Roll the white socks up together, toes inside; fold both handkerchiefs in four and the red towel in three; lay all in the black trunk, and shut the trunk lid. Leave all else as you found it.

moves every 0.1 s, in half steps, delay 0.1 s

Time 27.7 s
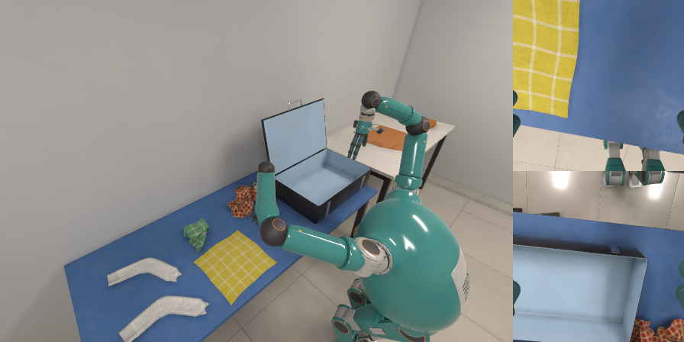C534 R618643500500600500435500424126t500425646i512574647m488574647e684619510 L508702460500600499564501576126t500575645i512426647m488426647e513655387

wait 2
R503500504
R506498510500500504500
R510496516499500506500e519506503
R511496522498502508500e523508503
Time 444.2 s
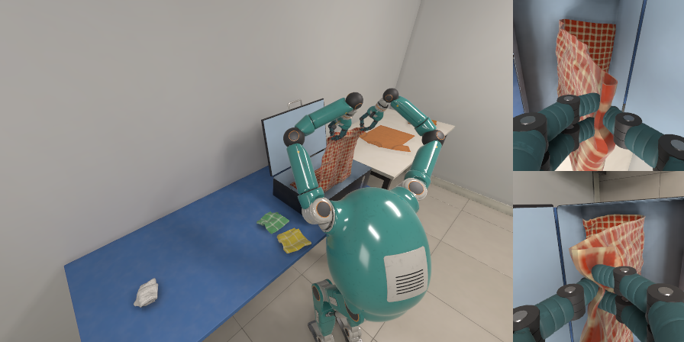C534 R656652579475592530559540430000t500492645i512502646m488503645e718641523 L598641530490592538437465569000t500510646i512495647m488495647e542622491

R532498460480500483500e497486494 L532498460476500494500e526490498
R529498461480500483500 L532500460477500492500e523486494
R528500463481500485500 L528500463477500492500e521490495
R518500478489500492500 L518500478484500496500e513494496
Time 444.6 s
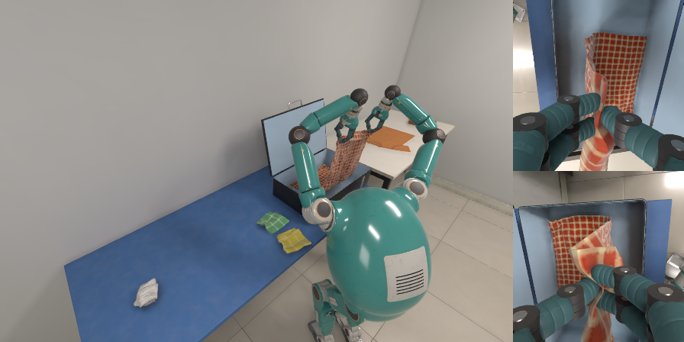C534 R663652570486598517563522425000t500492645i512502646m488503645e717639522 L605640521494598521436480574000t500510645i512495647m488495647e547619490

R508500493
hold
hold
hold
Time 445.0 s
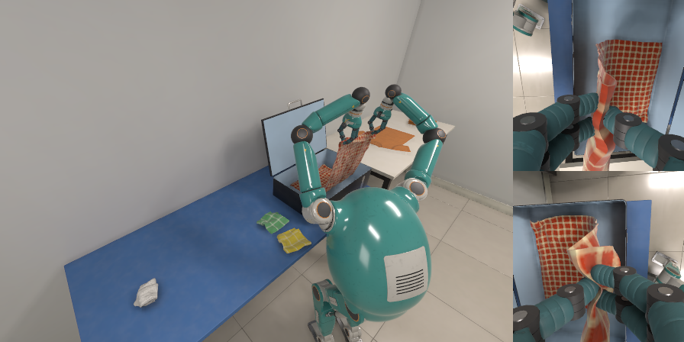C534 R665652568488598514563518425000t500492645i512502646m488502645e717639521 L607641520495599517436484575000t500510645i512495647m488494647e548619490

hold
hold
hold
hold
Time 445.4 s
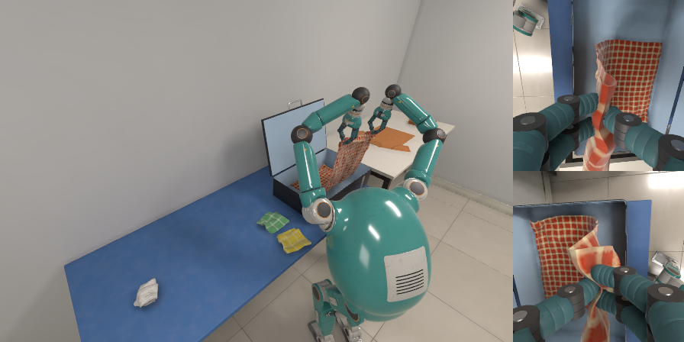C534 R665652568488598514563518425000t500492645i512502646m488502645e717639522 L607641520495598517436484575000t500510645i512495647m488494647e548619490

hold
hold
hold
hold
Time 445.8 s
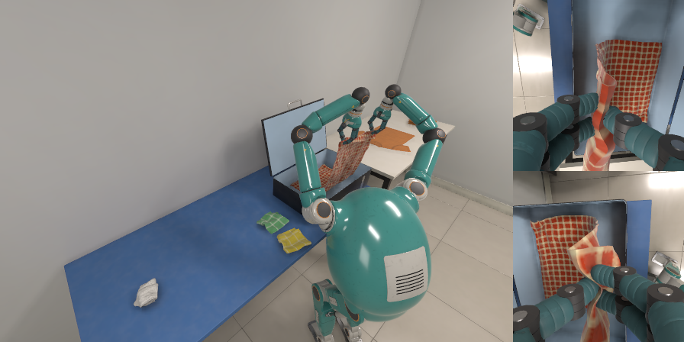C534 R665652568488598514563518425000t500492645i512502646m488502645e717639521 L607641520495598517436484575000t500510645i512495647m488494647e548619490

hold
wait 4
R506488492498500499500e499488493 L506492492498500499500
R512478486497500496500e499476481 L512482486496500498500e514486487
R515472481497500496500e498466474 L515478481496500498500e517480480
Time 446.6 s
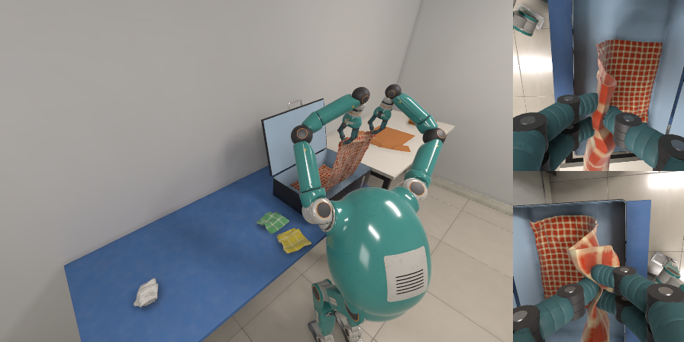C534 R665651568489599513563517425000t500492645i512502646m488502645e717638521 L607640519496599516436485575000t500510645i512495647m488494647e548619489

R515474481497500496500e498468474 L514482482496500498500e516482481
R510482489e499478484 L510488489e511488488
R504496497498500499500
hold
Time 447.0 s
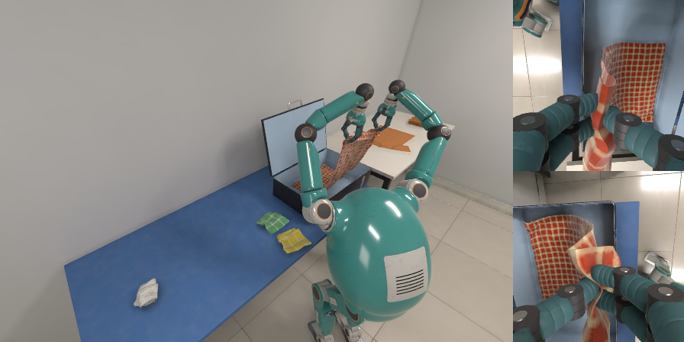C534 R668646564491599511564514424000t500492645i512502646m488502645e717632516 L610636515497599514436487576000t500510645i512495647m488494647e551615486

hold
hold
hold
L498500499
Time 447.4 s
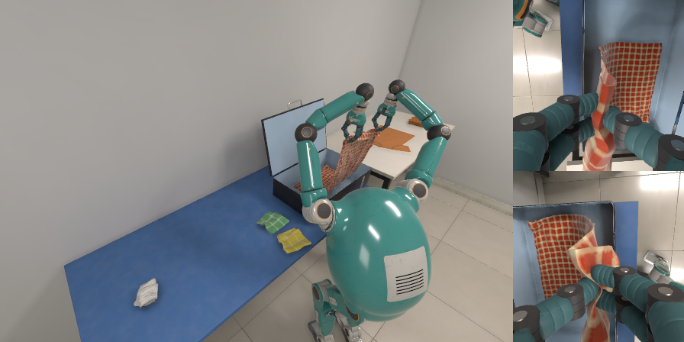C534 R668646564491599511564514424000t500492645i512502646m488502645e717632516 L610636516497599514436487576000t500510645i512495647m488494647e551615486

hold
hold
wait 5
R482512527511500510500e503514511 L480508526513500505500
R461524554520500517500 L462518552525500508500
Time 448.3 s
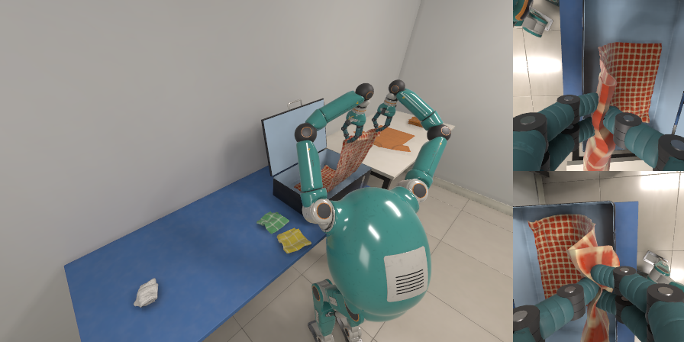C534 R668647565490599512564515424000t500492645i512502646m488502645e717633517 L610636516497599515436486575000t500510645i512495647m488494647e550615486

R454532566522500518500 L452526565528500508500
R453534564519500516500 L453528564524500506500
R455538560e484522530 L455532560
R453540559502500501500 L455536560500500500500
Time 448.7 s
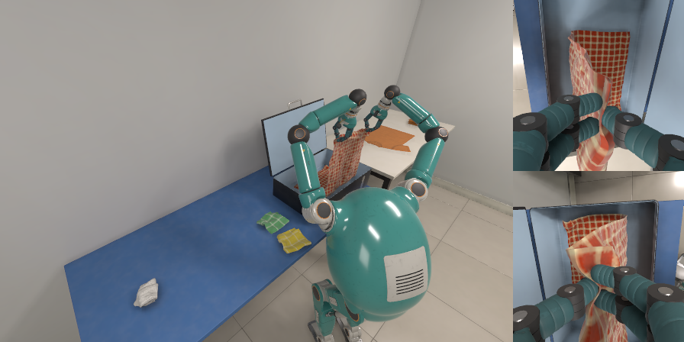C534 R659653577479595525561532427000t500492645i512502646m488503645e717637519 L601641528492595532437470572000t500510645i512495647m488495647e543618486

R449540564494500495500 L451538564490500497500
R446536564489500490500 L445536566486500497500
R444534563489500490500 L443534565486500497500
R444536563493500492500 L445536566489500499500
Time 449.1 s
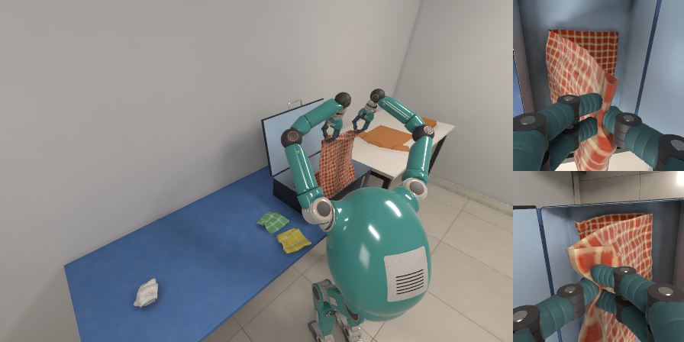C534 R648661590482596521562528427000t500492645i512502646m488503645e704638529 L590649542493596527437475573000t500510645i512495647m488495647e537624492

R447544563499500497500 L449542564496500503500
R452552558504500502500 L454552557501500507500
R457560552506500505500 L457562552504498509500
R459566549510500507500 L459566549507498513500
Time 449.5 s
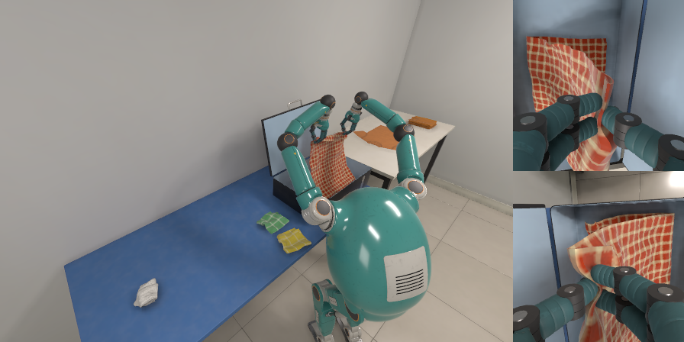C534 R636672605484597519563525426000t500492645i512502646m488503645e685643538 L578660557490597522437477574000t500510645i512495647m488495647e533633497

R461570549511500508500 L459570549507498513500
R459572549511500508500 L462570548507500513500
R459570549510500507500 L461570549507500513500
R460570547510500507500 L462570548508498511500e490524511
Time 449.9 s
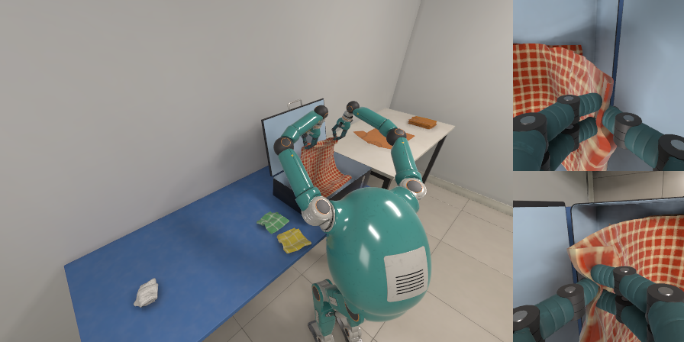C534 R627687616478594526561534428000t500492645i512502646m488503645e681652543 L569675567481594527439467572000t500510645i512495647m488495647e529640500

R464572542510500507500 L464572542506498510500e488528510
R468574540509500505500 L466574539505500507500e488534514
R471576534 L473576535504500505500
R476572528504500500500 L476572528
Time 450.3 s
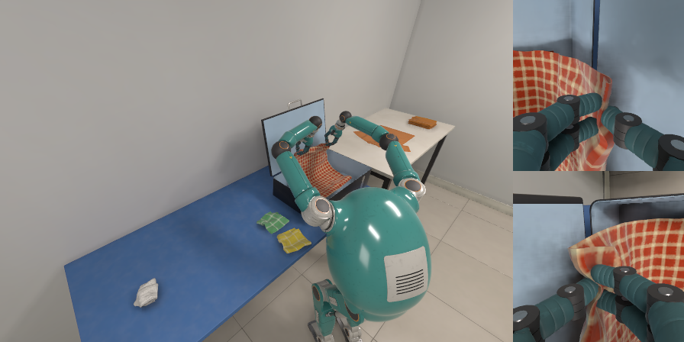C534 R620701624475592531560540430000t500492645i512502646m488503645e676658545 L562689575475592530441461570000t500510645i512495647m488495647e527645502

R487544516 L487546516
R497514505
L501498498
R501500498
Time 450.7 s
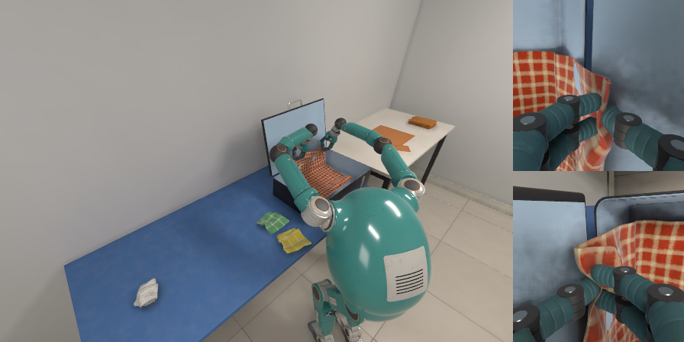C534 R616711628475591532559541431000t500492645i512502646m488503645e672664547 L559699579474592531441460570000t500510645i512495647m488495647e526650504

hold
hold
hold
hold
R500500500 L500500500
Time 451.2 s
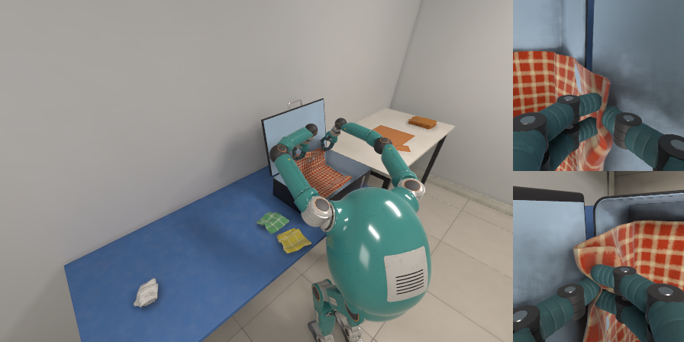C534 R616711628475591532559541431000t500492645i512502646m488503645e672664547 L559699579474591531441460570000t500510645i512495647m488495647e526650504

hold
R505514496496500491500 L505516494493500496500
R512534486491502482500 L513538484486500488500
R516542479487502477500 L522546475481500484500
R521536473483502476500 L529540466478500482500
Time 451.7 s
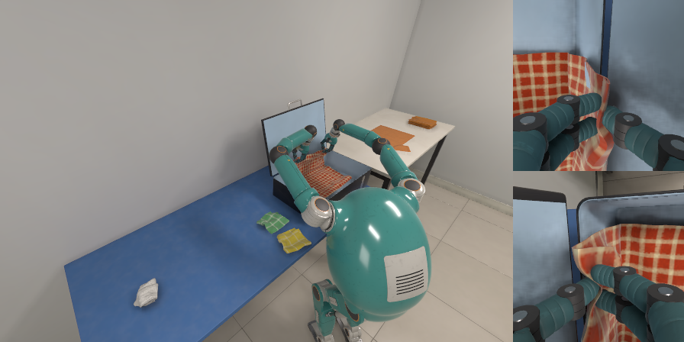C534 R619717625485595527563530428000t500492645i512502646m488503645e669665547 L561706576481595523438470573000t500510645i512495647m488495647e525653505

R526528468482502475500 L537534456477502479500
R527522465482504475500 L541532451477500479500
R527522465483504476500 L541534451478500482500
R527526466484502478500 L539540451481500484500
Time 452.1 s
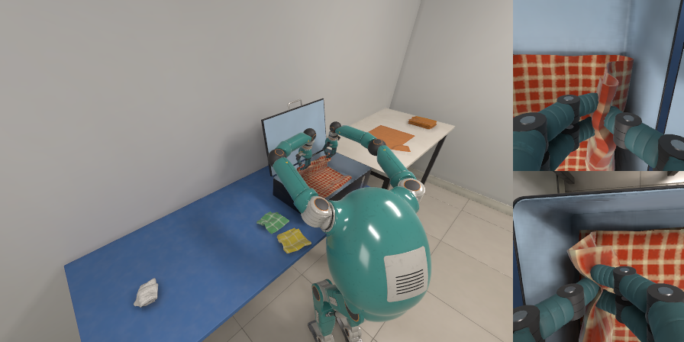C534 R624722618501599516565511425000t500492645i512502646m488502645e665666547 L569712567494599509436489576000t500510645i512495647m488494647e524657506

R525532470488502480500 L537546454484500487500
R524536472492504480500e505500498 L536550458485500490500
R524538472494504481500 L535554459485500490500
R524536472495502484500 L534552461488500489500e495524504
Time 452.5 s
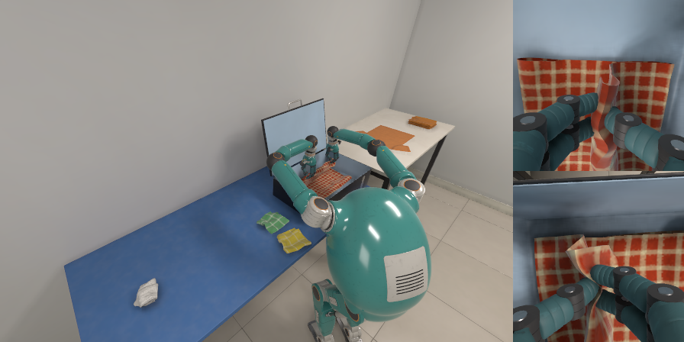C534 R630729612516598508563496423000t500492645i512502646m488502645e664667547 L577722557503600497436504576000t500510645i512495647m488494648e522662507

R517526480497502489500 L524538472492500494500
R508512493498502495500 L509516487496500498500
R501502498
hold
